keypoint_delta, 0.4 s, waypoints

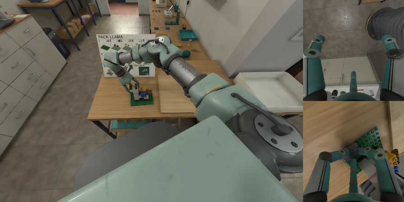R -121 544 472, 37 93 4, 56 -19 -80, 27, tips 0 -21 147, 19 11 147, -18 10 147. L -518 271 -36, 0 100 0, 89 0 45, 142, tips 0 82 147, 71 -41 147, -71 -41 147. Base. Head -27 56. Camera 1437, 0 83 56, 100 0 0

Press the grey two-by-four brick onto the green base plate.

R501502500507497488491502512t500508500i493497500m508495500 L500500500500500500500500500 B500500500
